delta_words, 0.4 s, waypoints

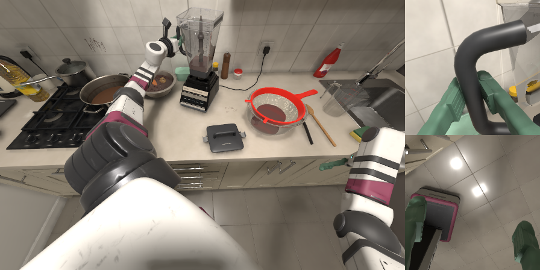R 504 492 157, 0 100 0, 73 0 -68, 100. L -110 269 765, 39 7 92, 92 -9 -38, 10. Camera 582, 0 82 57, 100 0 0

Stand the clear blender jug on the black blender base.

R up 1 near 2 tipaway 0 L right 1 up 1 near 1 tipnear 1 tipright 3 close 9
